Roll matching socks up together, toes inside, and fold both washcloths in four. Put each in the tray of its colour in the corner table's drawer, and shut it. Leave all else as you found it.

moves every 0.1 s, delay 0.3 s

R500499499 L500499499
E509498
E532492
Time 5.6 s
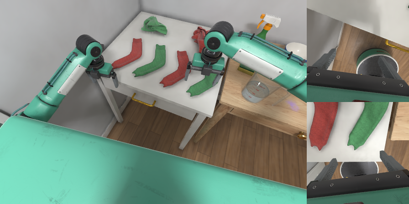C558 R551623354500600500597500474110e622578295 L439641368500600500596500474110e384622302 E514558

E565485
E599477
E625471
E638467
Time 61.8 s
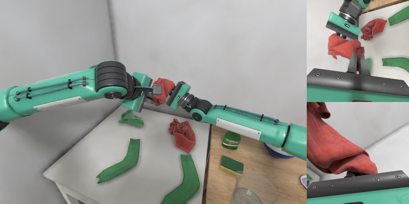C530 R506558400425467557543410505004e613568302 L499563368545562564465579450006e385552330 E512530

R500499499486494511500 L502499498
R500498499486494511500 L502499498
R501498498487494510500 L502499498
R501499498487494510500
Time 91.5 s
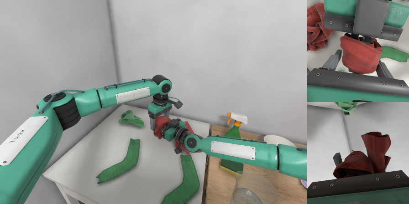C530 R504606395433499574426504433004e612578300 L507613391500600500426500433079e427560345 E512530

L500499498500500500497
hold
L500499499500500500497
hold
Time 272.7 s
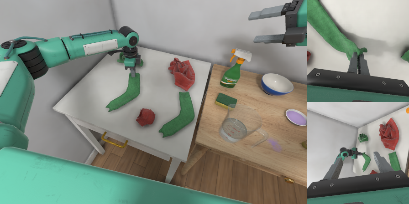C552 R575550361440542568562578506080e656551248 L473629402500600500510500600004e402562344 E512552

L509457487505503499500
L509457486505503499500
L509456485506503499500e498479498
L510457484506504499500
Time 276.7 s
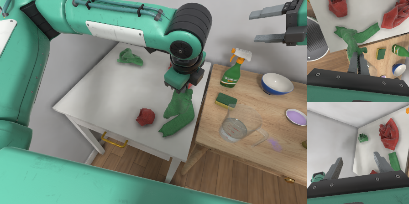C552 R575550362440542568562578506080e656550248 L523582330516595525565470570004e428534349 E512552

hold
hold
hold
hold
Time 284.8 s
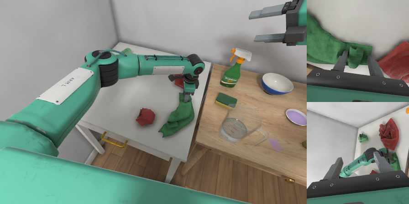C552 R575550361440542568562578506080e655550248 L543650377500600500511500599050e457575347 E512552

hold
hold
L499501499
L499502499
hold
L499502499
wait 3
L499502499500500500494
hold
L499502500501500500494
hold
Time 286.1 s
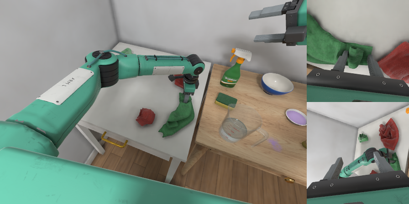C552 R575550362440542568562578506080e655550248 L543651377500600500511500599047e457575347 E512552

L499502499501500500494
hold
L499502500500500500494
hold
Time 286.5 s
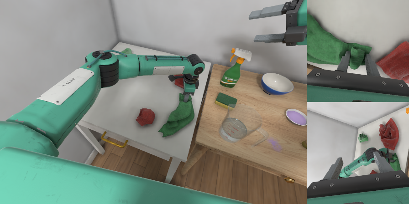C552 R575550362440542568562578506080e655550248 L543651377500600500511500599032e457575347 E512552

L499502499501500500494
hold
L498503500501500499494
hold
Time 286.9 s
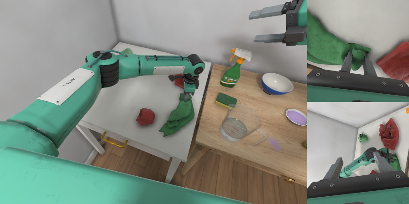C552 R575550362440542568562578506080e655550248 L543651377500600499511501599021e458575347 E512552

L498502500500500500495
hold
L499503500500500500497
hold
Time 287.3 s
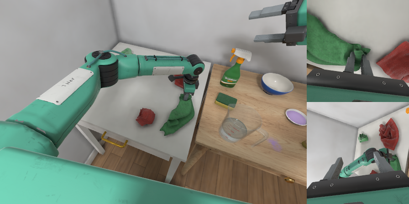C552 R575550362440542568562578506080e655550248 L543651377501600500511500599011e457575347 E512552

L499502499501500500497
hold
hold
hold
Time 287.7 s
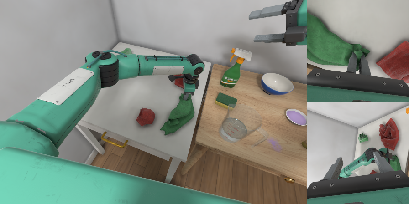C552 R575550362440542568562578506080e655550248 L543651377501600500511500599006e457575347 E512552

hold
hold
hold
L498503499
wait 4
L499502500
hold
L499503499
hold
hold
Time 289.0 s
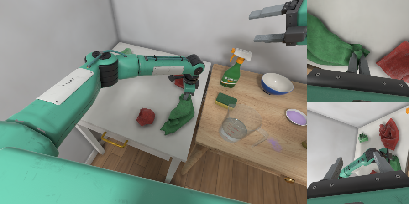C552 R575550362440542568562578506080e655550248 L543651377500600500511499599006e457575347 E512552

L496494499500502500500
L494483499500505500500
L491469499500508500500
L489457498500510500500
L486445498499514500500e483471506
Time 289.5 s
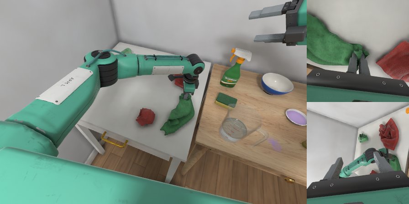C552 R575550362440542568562579506080e655550248 L542649377500600500513500599006e456575347 E512552

L483438498499517501500e484464506
R497499498500499499500 L482439498501521501500
R497498498501499499500 L482444497502525501500
R496498498501499499500 L482451498502526502500
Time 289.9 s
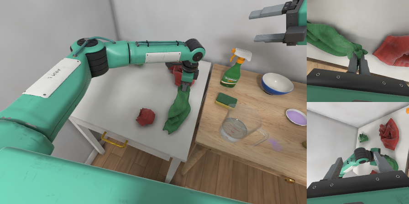C552 R575550361440542568562578506080e655550248 L537630377501600500530500595006e450566349 E512552

R496498498501499498500 L482458498502526502500
R496498498 L484462498502526501500e485477499
R496498498502499499500 L484462498503526501500e487478499
R496498497502499499500 L484463498503526502500e487480498
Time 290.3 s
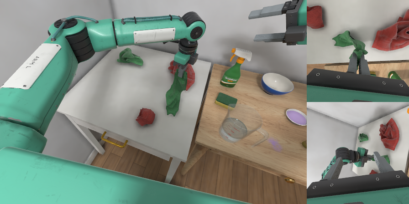C552 R574549361440542567563578507080e655550248 L530607376499600504562498579006e442553351 E512552

R496498497501499498500 L485464498503526502500
R495498498501499498500 L485464498503526502500
R494498498502499498500 L485464499503526502500
R494498498502499498500 L485465500504526502500
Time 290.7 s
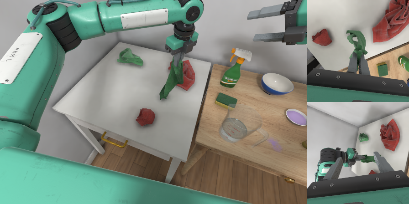C552 R573549360440542568564576510080e655550248 L524592376500600508587496549006e435543350 E512552

R494497498502498497500 L486465500505526503500
R493497498503498496500 L487467500506525504500
R492497498504498496500 L488469501506525504500e491483495
R491497498504497496500 L489470503507525504500
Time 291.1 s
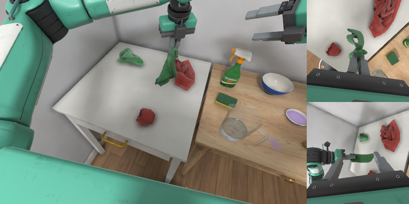C552 R571548360440542568566574513080e655550249 L518576376501599514599497513006e429536349 E512552

R490496499504497495500 L489470503507525505500
R489495499505497495500 L489471503508524506500
R488496499505497495500 L489472504509524505500
R489496498505497495500 L490472504509524505500
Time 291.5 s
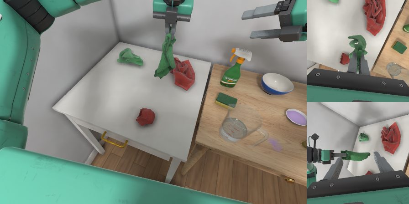C552 R568547360440543567570569519080e655549250 L514563377502597523597503476006e424529347 E512552

R488495498505497494500 L490471504509525505500
R489495499505497494500 L491472503509524506500e489488494
R488496499505497494500 L491471503509524506500e488488493
R488496499505497494500 L492471503509524506500e488490493
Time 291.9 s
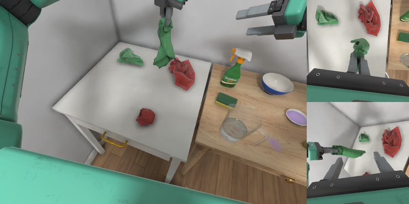C552 R564546360440542568574562527080e654548253 L510551379505594535582516445006e419524345 E512552

R487496499506496494500 L492471504509524506500
R486496500506496494500 L491469504511523506500
R484496501506496493500 L491469504512522507500
R481496502508496491500 L491467505514521508500
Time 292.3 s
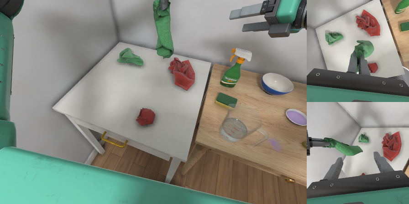C552 R559544360441543568578552535080e653547256 L507539381512589544556531423006e414519342 E512552

R477496503509495490500 L492466505516519509500
R474496504509494489500 L493465506518517509500
R472495506510494489500 L493464506519515510500e491487491
R471496507511494488500 L493463506520513510500e490487490
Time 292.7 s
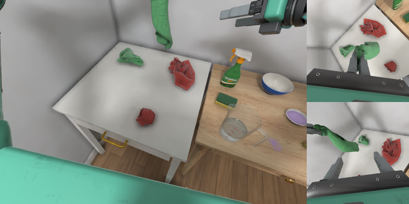C552 R552543361441542569581539545080e651545261 L503526383518581556526551418006e409516339 E512552

R472496506511494488500 L493464506520513510500
R475496505509494489500 L494469505518511508500
R479497505507495491500e487490517 L495473504515509507500
R484498503506497494500 L497480502512507505500
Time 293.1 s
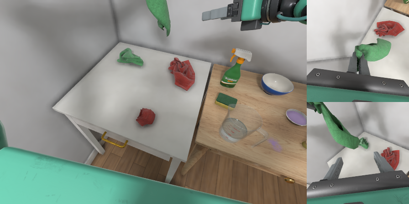C552 R541542364442542570581517556080e646542271 L501511386522566572501574433006e405511335 E512552

R489497501504498496500 L498485501509505503500
R494499500502499498500 L499491500505503502500
hold
hold
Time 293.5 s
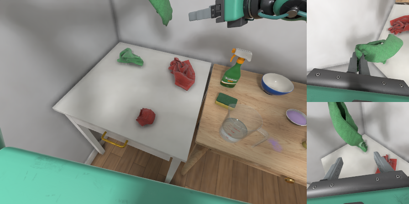C552 R533541366443542571578502562080e641539278 L499501388526552581486585450006e401509332 E512552

hold
hold
hold
L500499498
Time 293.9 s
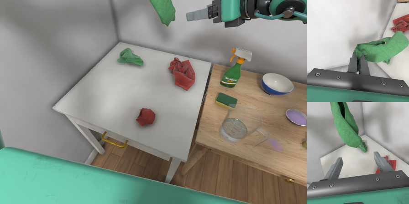C552 R532541367443542571578500563080e640538279 L499500389527550582484587453006e400509332 E512552

L501500498
hold
hold
hold
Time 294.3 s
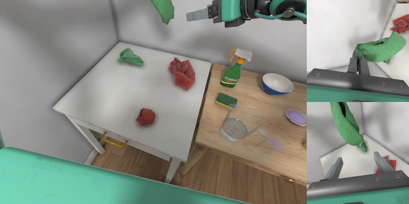C552 R532541367443542571578500563080e640538279 L499500388527550582484587452006e400509332 E512552

hold
E500488
E500463
E500437
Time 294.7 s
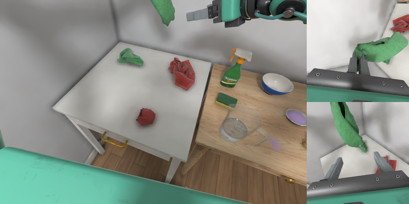C552 R532541367443542571578500563080e640538279 L499500388527550582484587452006e401509332 E512552

E500424
E500434
hold
hold
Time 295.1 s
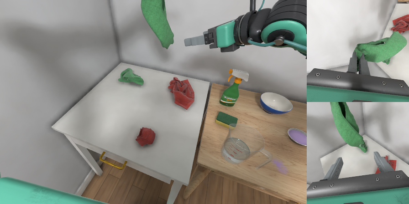C543 R532544364443542571578500563080e640541277 L499503386527550582484587452006e400512330 E512543

hold
hold
hold
hold
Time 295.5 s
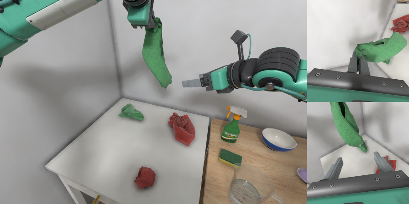C532 R532548362443542571578500563080e640545275 L499507384527550582484587452006e400516328 E512532

hold
hold
hold
hold
hold
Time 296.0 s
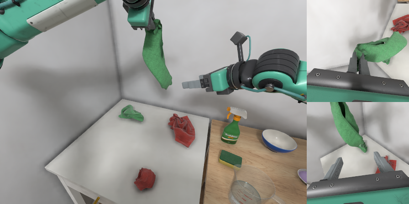C532 R532548362443542571578500563080e640545275 L499507384527550582484587452006e400516328 E512532

hold
hold
hold
hold
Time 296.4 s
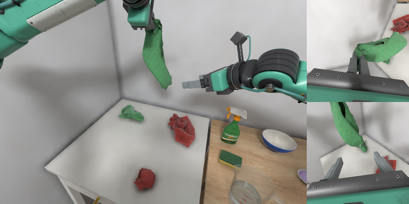C532 R532548362443542571578500563080e640545275 L499507384527550582484587452006e400516328 E512532

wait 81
L500498499500502500500
L500498499501505501500
L500499500502507502500
L500499500502509502500
L501498500502512502500
L501498500503515503500
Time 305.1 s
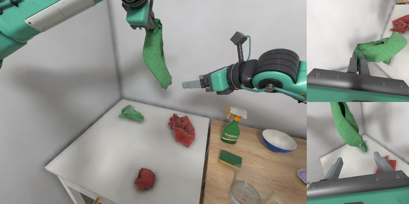C532 R532548362443542571578500563080e640545275 L499507384530550581481587454006e399516328 E512532

L501498500503516503500
L501499501503515503500e490509499
L501498500503515503500
L501498499503515504500
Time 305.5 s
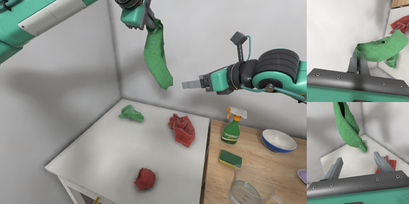C532 R532548362443542571578500563080e640545275 L500506385543548576470587461006e396520328 E512532

L501498499503515503500
L501499500503515503500
L501498500503516503500
L501499499503515503500
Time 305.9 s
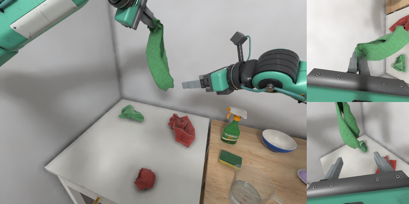C532 R532548362443542571578500563080e640545275 L500506385556548567458587473006e392524327 E512532

L500499499503513503500
L501499499502511503500
L501498499502508502500
L501499498501506501500
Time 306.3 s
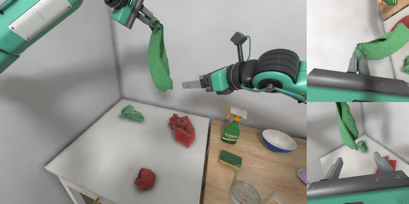C532 R532548362443542571578500563080e640545275 L501506385568548556450586487006e390528328 E512532

hold
hold
L500499499501500500500
hold
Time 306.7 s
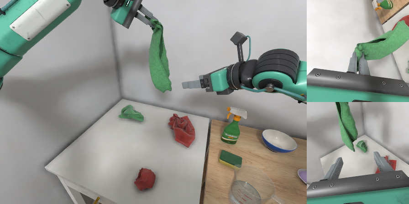C532 R532548362443542571578500563080e640545275 L501506386572549549447585494006e390531329 E512532

hold
hold
hold
hold
